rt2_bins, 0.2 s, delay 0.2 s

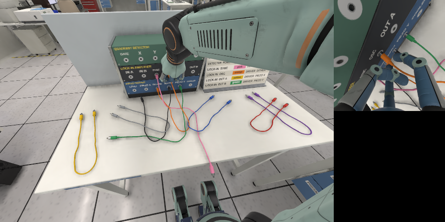R 546 115 995, 57 0 -82, -82 -1 -57, 28, tips 0 29 108, 16 9 146, -16 9 146. Base. Head -9 49. Camera 96 198 1276, 65 -10 -75, -15 -99 0

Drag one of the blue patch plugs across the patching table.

0 108 123 145 130 128 121 206 128 128 128 128 128 128 128 128 128 128 128 128 128 128
